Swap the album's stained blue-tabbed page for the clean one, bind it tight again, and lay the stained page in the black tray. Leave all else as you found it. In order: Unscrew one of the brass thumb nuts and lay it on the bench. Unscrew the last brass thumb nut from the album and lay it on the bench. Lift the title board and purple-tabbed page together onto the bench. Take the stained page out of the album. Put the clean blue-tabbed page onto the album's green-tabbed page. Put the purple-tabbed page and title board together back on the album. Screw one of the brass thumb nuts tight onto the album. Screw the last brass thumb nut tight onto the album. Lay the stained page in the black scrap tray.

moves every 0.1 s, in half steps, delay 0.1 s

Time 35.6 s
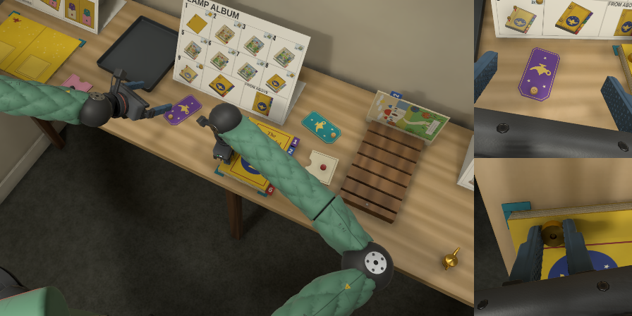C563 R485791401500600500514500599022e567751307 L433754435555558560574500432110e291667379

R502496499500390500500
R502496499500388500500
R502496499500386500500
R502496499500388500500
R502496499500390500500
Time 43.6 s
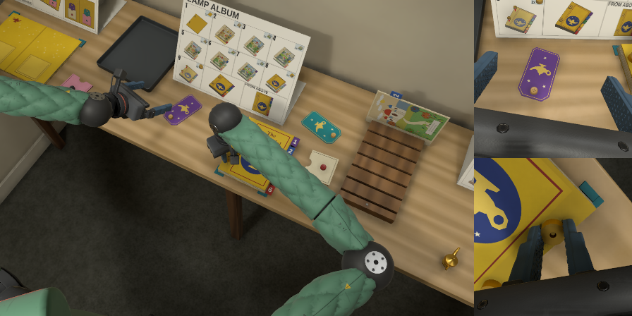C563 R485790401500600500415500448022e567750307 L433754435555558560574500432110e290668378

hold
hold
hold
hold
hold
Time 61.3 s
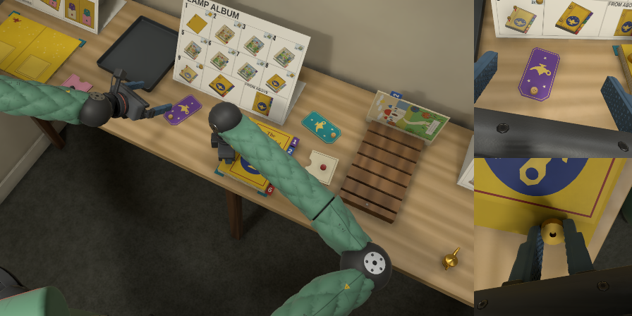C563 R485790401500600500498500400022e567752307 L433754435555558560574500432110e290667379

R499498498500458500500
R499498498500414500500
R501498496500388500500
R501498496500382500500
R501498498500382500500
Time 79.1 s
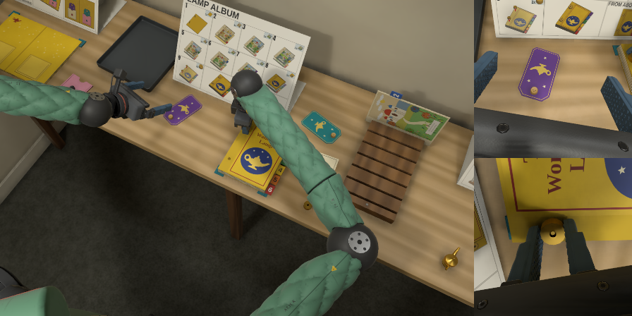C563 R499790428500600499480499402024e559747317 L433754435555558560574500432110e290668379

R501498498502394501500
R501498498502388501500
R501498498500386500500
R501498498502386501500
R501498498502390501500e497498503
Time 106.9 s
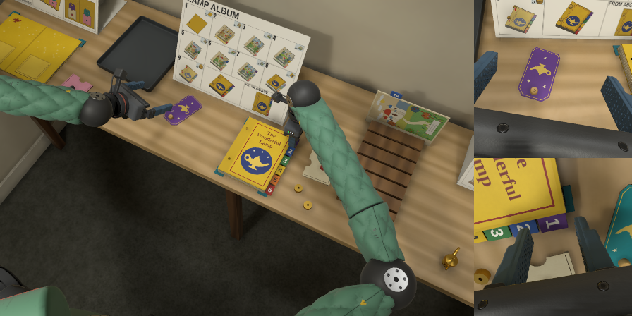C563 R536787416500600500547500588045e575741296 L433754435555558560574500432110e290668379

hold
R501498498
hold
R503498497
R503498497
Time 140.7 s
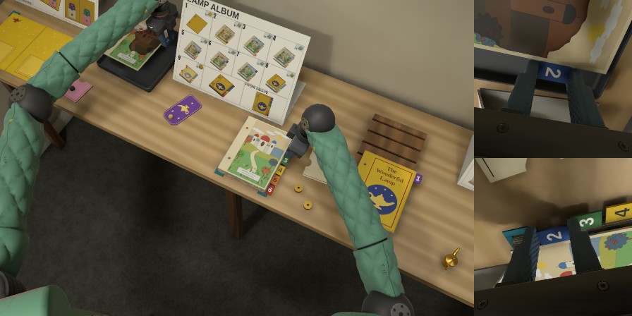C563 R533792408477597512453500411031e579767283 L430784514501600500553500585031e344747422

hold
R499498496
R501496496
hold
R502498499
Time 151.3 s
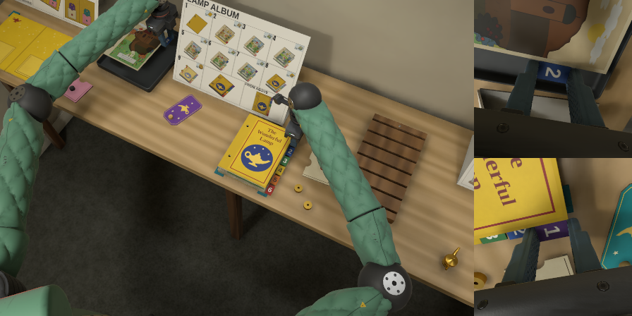C563 R537790416499600500547500588031e575750296 L430784514501600500553500585031e343746422

R497498495
hold
R502496494
R504496495
R505498497
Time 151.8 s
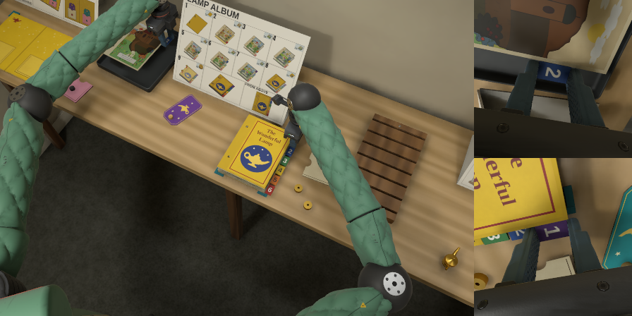C563 R537790416499600500547500588031e575750295 L430784514501600500553500585031e343746422

R502502499
R498506499
R499506498
R501502496
R503498497
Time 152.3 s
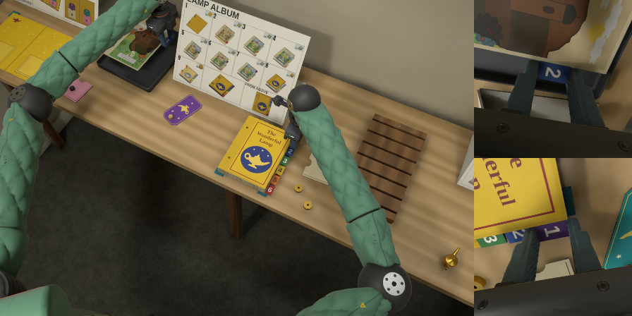C563 R537792416499600500547500588031e575750295 L430784514501600500553500585031e343746422

R500498500
hold
R498498499
hold
R497496497
R497496495
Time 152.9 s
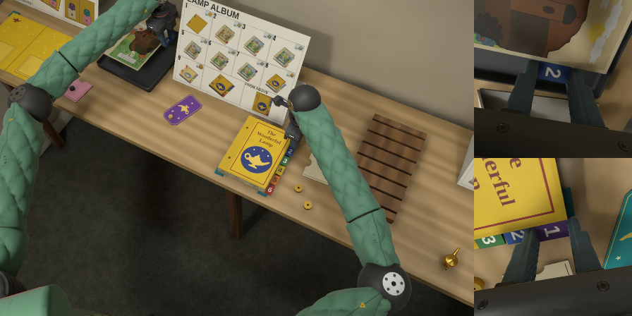C563 R537792416499600500547500588031e575751295 L430784514501600500553500585031e343746422

R498498493
R502498494
hold
R505498497
hold
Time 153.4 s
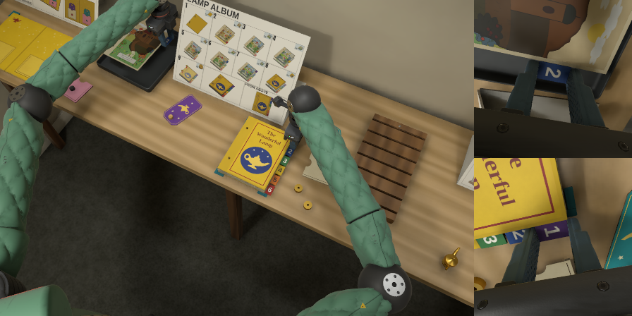C563 R537792416499600500547500588031e575751295 L430784514501600500553500585031e343746422

R501498498
R498498499
hold
R501498498500500500515
R501498498500500500509
hold
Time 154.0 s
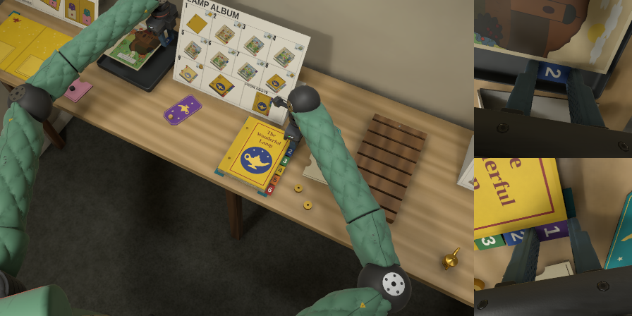C563 R537793416500600500547500588041e575751295 L430784514501600500553500585031e343746422

hold
hold
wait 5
R502498494
hold
hold
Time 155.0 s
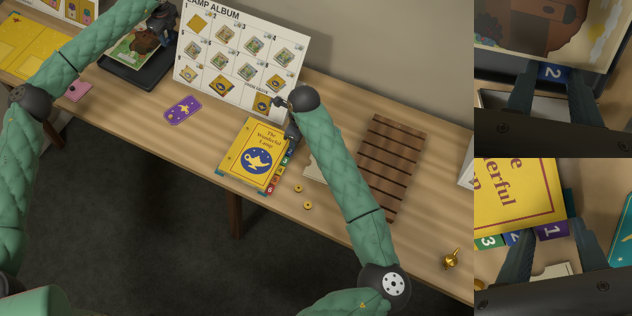C563 R537793416499600500547500588040e575751295 L430784514501600500553500585031e343746422

hold
R503480497
R502462492501500498504
R501448461
R501452425
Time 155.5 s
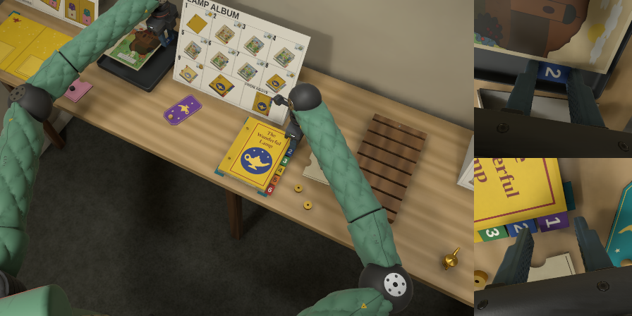C563 R537787413500600500547500588044e576748293 L430784514501600500553500585031e343746422

R504466399
R502486390
R502500392
R501506394499500502505
R501526411
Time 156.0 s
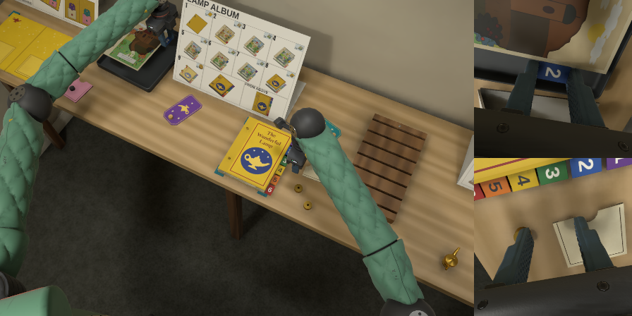C563 R537784387500600501547499588044e586749271 L430784514501600500553500585031e343746422

R500542434
R500536463498500501497
hold
hold
hold
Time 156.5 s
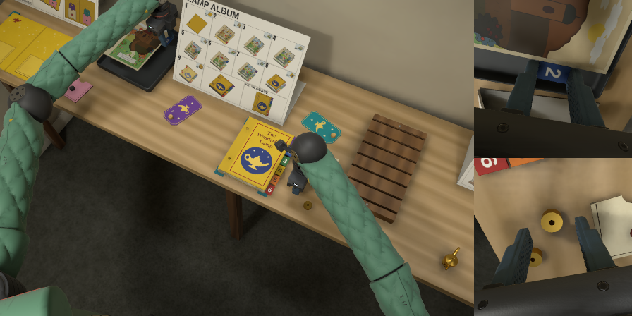C563 R537790378500600500547500588046e588752264 L430784514501600500553500585031e344746422

hold
hold
R497514497
R497528497
R497534497
R499522498
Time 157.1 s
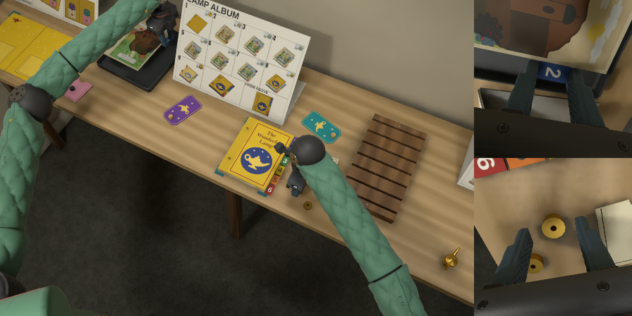C563 R537795378500600500547500588046e588754263 L430784514501600500553500585031e344746422

R499512498
hold
hold
R499496498500500500460
R499496498500500500460
R501496498500500500460
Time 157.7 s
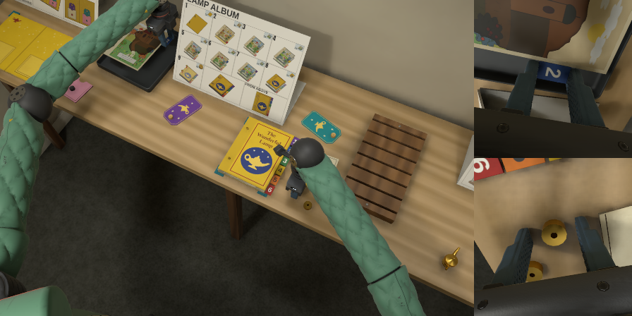C563 R537797378500600500547500588042e588755263 L430784514501600500553500585031e344746422

R501498498500500500469
hold
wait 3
R499484498
R498466501500494500500
R485440516500456500500
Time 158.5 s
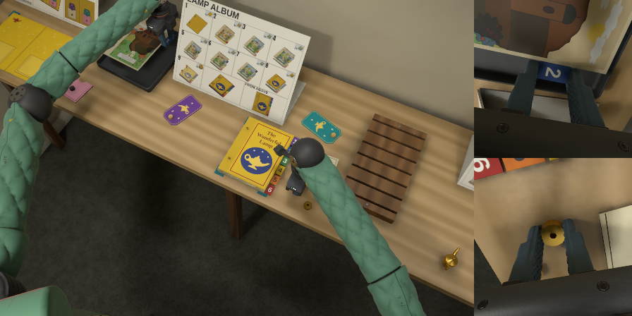C563 R537795378500600500547501588022e588754263 L430784514501600500553500585031e344746422

R472424534500414500500
R455430554500390500500e473472582
R447448568502386501500e465478592
R436470579502388501500e455490606
R433488583500394500500e451498605
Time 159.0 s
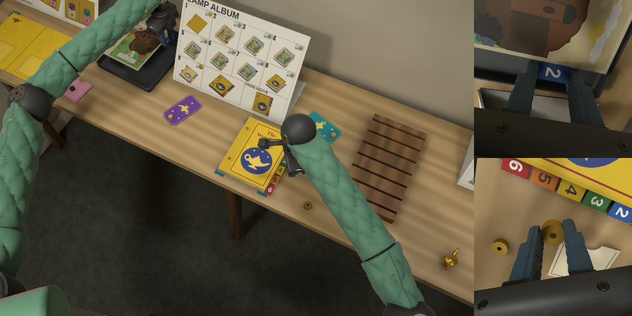C563 R527780391499600500468500595022e582747282 L430784514501600500553500585031e344746422

R432494587500398500500
R432496587502398501500
R429494590504396501500
R427496589504394501500
R432498587502398499500
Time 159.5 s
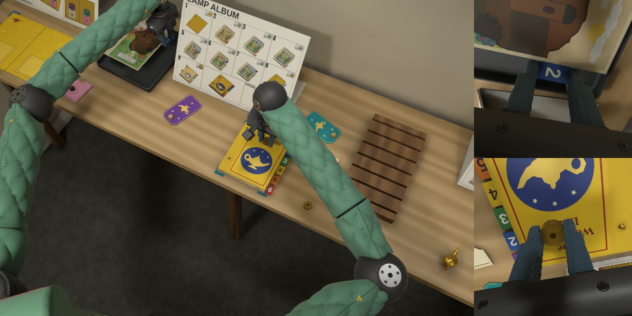C563 R510780414499600499405499531022e567746307 L430784514501600500553500585031e344747422

R438498580502404499500
R459496549502438501500
R485496515502476501500
R503498497
hold
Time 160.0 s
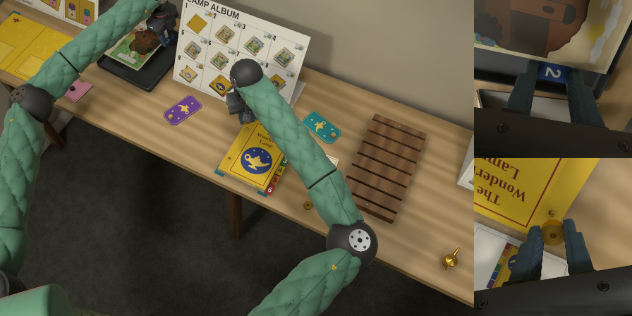C563 R499780428500600500403500476022e559745318 L430784514501600500553500585031e344747422

hold
hold
hold
R501498498
hold
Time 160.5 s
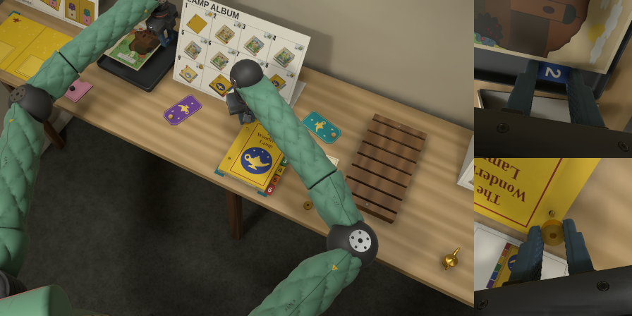C563 R499780428500600500403500476022e559745318 L430784514501600500553500585031e344747422

hold
R501496498
hold
R501512496
R502540494
R502550494
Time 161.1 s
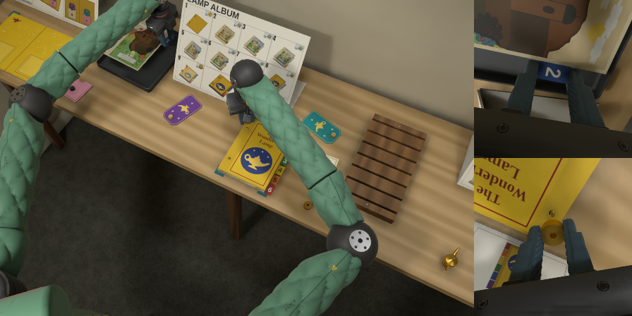C563 R499782428500600500403500476022e559747318 L430784514501600500553500585031e344747422

R501532496
R499514496
R499508498
R501506498
R501502498
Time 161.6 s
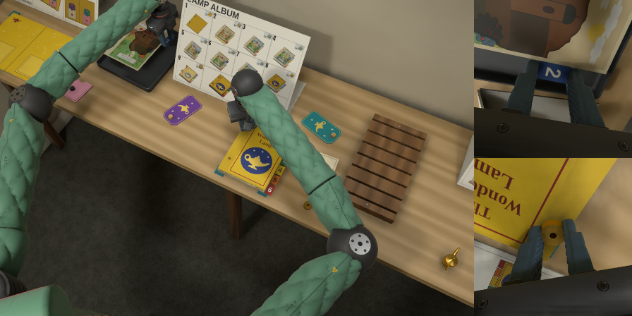C563 R499790428500600500403500476022e559750317 L430784514501600500553500585031e344747422

hold
hold
R501500498500546500500
R501500498500592500500
R501500498500616500500
R501500498500616500500
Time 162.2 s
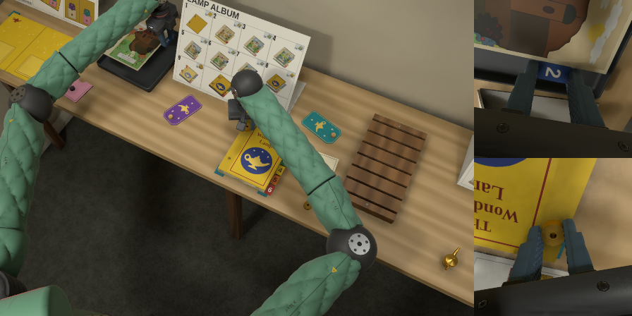C563 R499790428500600500401500516022e559751317 L430784514501600500553500585031e344747422

R501500498500618500500
R501500496500620500500
R503500497500616500500
R503500497500616500500
R501500496500616500500
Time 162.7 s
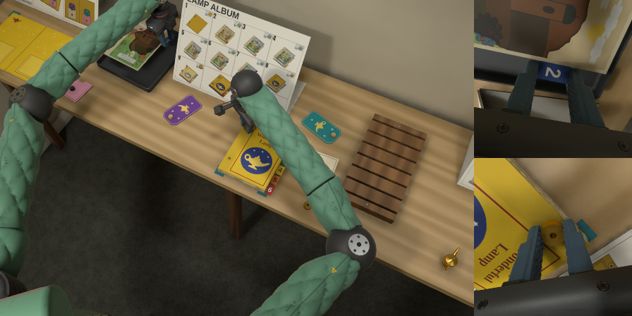C563 R499790428500600500465500594022e559752317 L430784514501600500553500585031e344747422

R501500496500616500500
R501500496499618502500
R501500496499620502500
R501500496498620499500
R501500496498616499500
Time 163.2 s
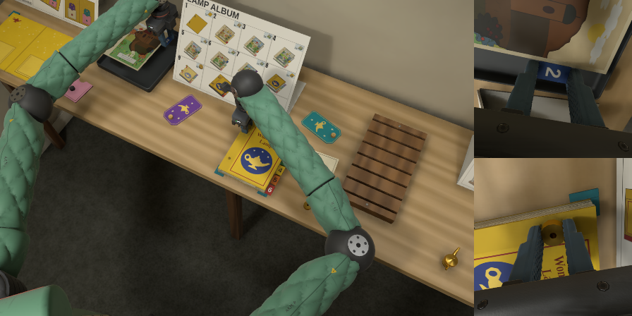C563 R499790428499600500563500578022e559754318 L430784514501600500553500585031e344747422

R501500496500618500500
R502500494500618500500
R502500494498618499500
R502500494498618501500
R499500496499618502500
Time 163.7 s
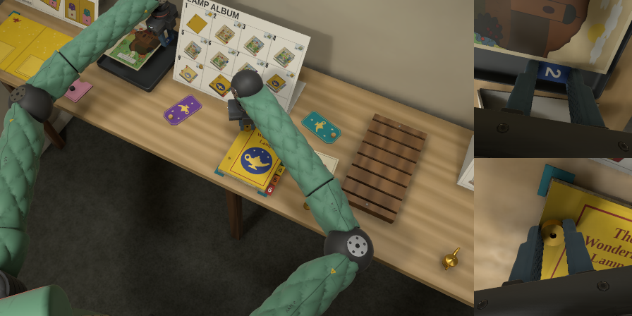C563 R499790428500600500599500486022e558756318 L430784514501600500553500585031e344747422

R499500496500618500500
R499500496498618499500
R499500496499618502500
R499500496500618500500
R499500496498616499500
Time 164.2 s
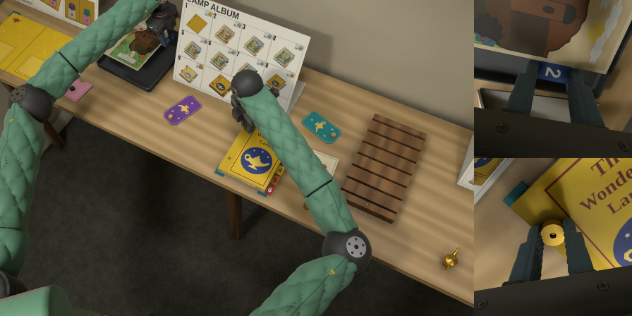C563 R499790428500600500537501407022e558759318 L430784514501600500553500585031e344747422

R499500496499616502500
R499500496499616502500
R501500496499614502500
R501500496499584502500
R501500498499540502515
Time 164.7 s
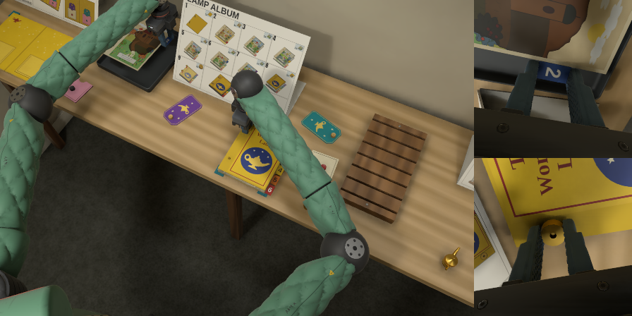C563 R499790428500600500441500419022e557762318 L430784514501600500553500585031e344747422

R501500498498510499511
hold
hold
R499496496
R499496496501468502500e504466501
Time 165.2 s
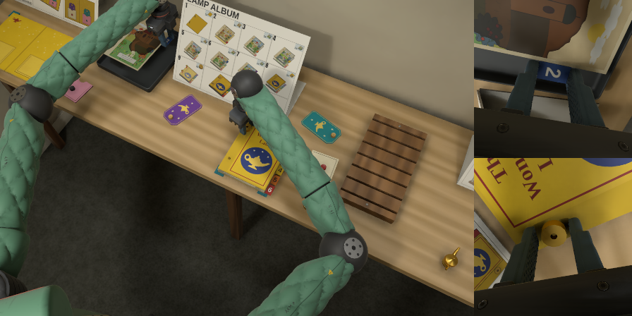C563 R499791428500600499434500425033e557762319 L430784514501600500553500585031e344747422

R499496496501424502500e509436498
R503492497502396501500
R501496498500388500500
R501498498500388500500
R501498498500388500500
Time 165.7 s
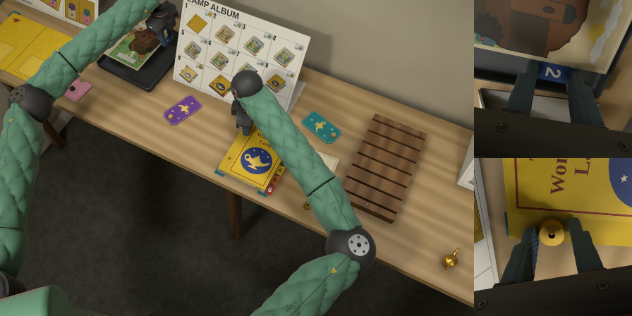C563 R499790428500600500502500400033e559752318 L430784514501600500553500585031e344747422

R501496496502388501500
R501496496502388501500
R501496498500388500500
R499496498500388500500
R499496498500386500500
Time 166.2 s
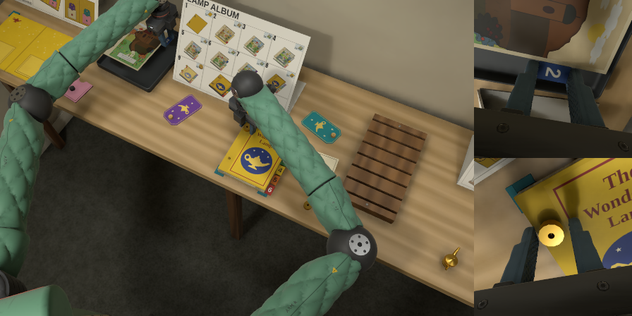C563 R499790428500600499586500449033e559750317 L430784514501600500553500585031e344747422

R501496498502388501500
R501496498501388502500
R501496498500388500500
R501496498500386500500
R501496498502386501500
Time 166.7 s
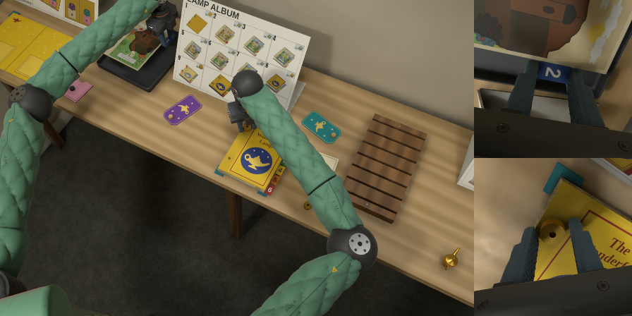C563 R499790428500600500590500544033e559749317 L430784514501600500553500585031e344747422

R501498496502386501500
R501498496500386500500
R501496498500388500500
R501496498500388500500
R501498496500388500500
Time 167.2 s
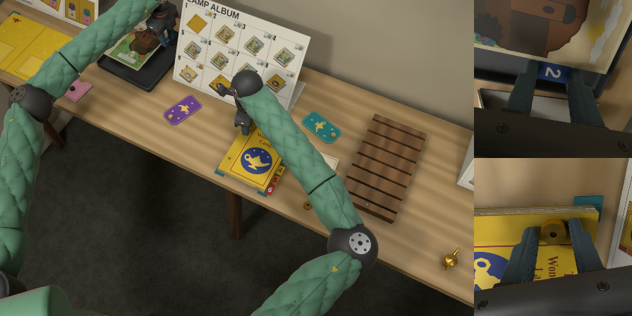C563 R499790428500600500509500600033e559748317 L430784514501600500553500585031e344747422

R501498496500388500500
R501496498500386500500
R499496498500388500500
R499496498499390502500
R501496498499388502500
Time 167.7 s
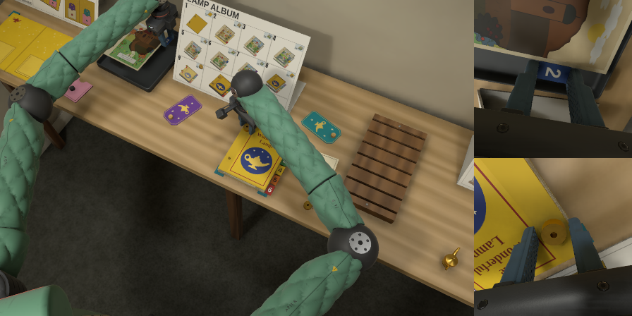C563 R499790428500600500421500561033e559748317 L430784514501600500553500585031e344747422

R501496498502404501500
R501496496502446501500
R501496496500482500500
hold
hold
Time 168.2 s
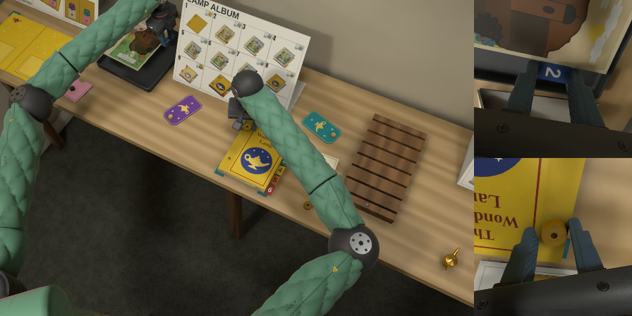C563 R499790428500600500401500511033e560747317 L430784514501600500553500585031e344747422

hold
hold
R501496496
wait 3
R501496498500500500483
hold
hold
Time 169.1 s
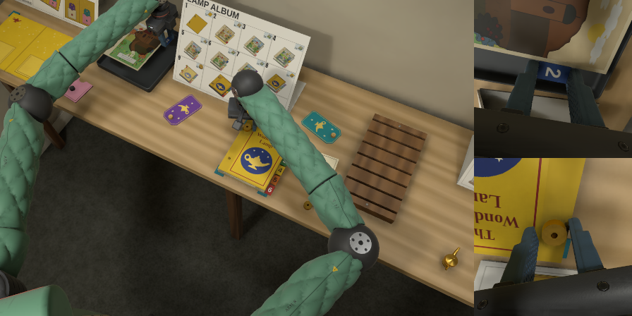C563 R499790428500600500401500511024e560747317 L430784514501600500553500585031e344747422

hold
R501498496500516500500
R501498496500558500500
R501498496500594500490
R501498496500610500500
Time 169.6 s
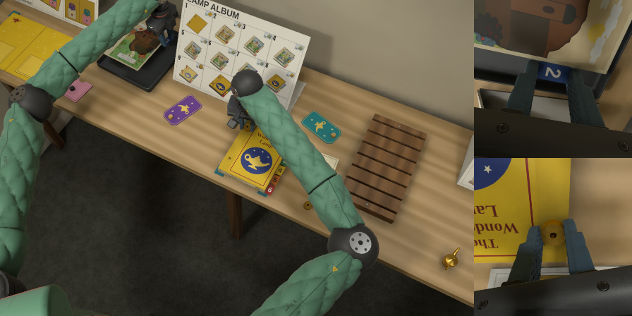C563 R499790428499600500411500545023e560748317 L430784514501600500553500585031e344747422

R501498496500612500500
R501498496500614500500
R501498496500614500500
R501498496498614499500e491502510
R501498496498614499500
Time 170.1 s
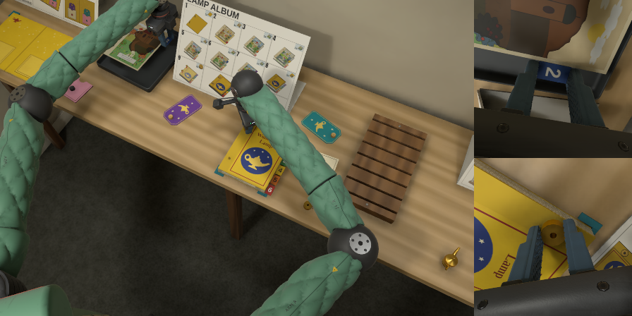C563 R499790428499600500490500600023e560748317 L430784514501600500553500585031e344747422

R501498496498614499500
R501498496500614500500
R501498496500616500500
R502498494498616499500
R502498494498612499500
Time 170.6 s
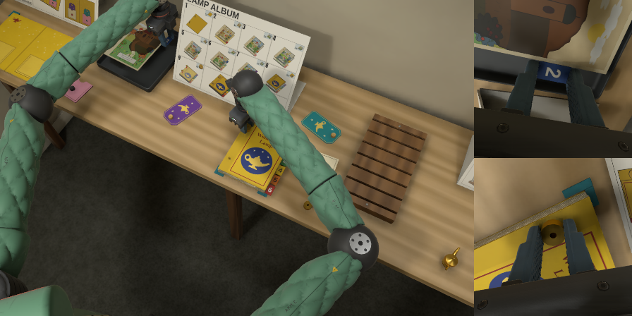C563 R499790428500600500579500561023e560748317 L430784514501600500553500585031e344747422

R501498496498612499500
R501498496500612500500
R501498496500616500500
R501498496500614500500
R501498496500614500500
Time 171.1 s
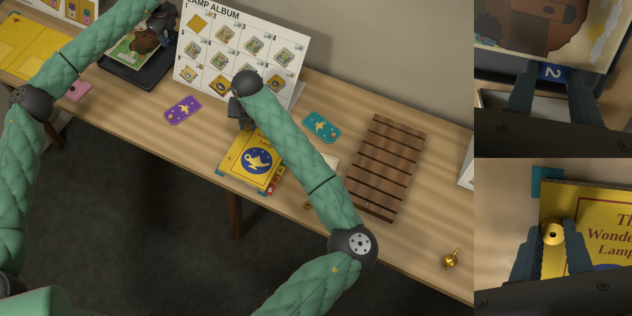C563 R499790428500600500594500465022e560749317 L430784514501600500553500585031e344747422

R501498498498614499500
R501498498498614499500
R499498498500614500500
R501498498500612500500
R501498496500612500500
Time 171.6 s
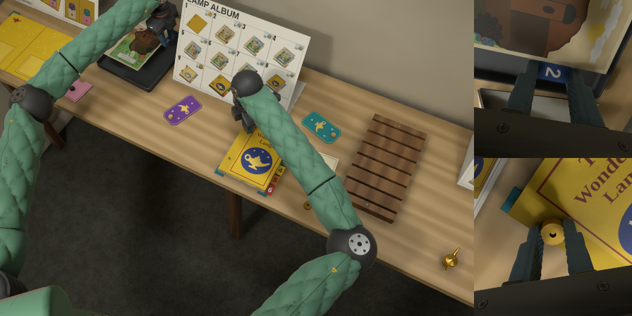C563 R499790428500600500520500402022e559750317 L430784514501600500553500585031e344747422

R501498496500612500500
R501498498500612500500
R499498498500608500500
R499498498500574500500
R499498498500530500515
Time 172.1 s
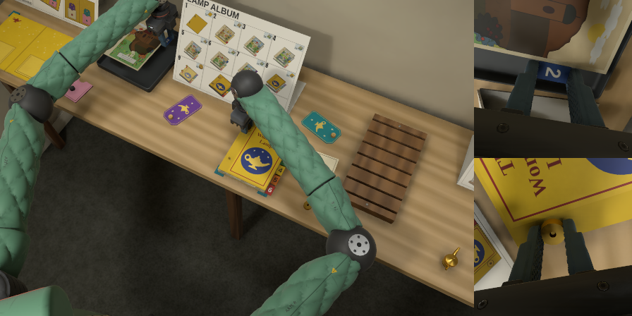C563 R499790428500600500436500424022e559752317 L430784514501600500553500585031e344747422

R501498496500506500511
hold
hold
R499496498500494500500
R499496498500460500500
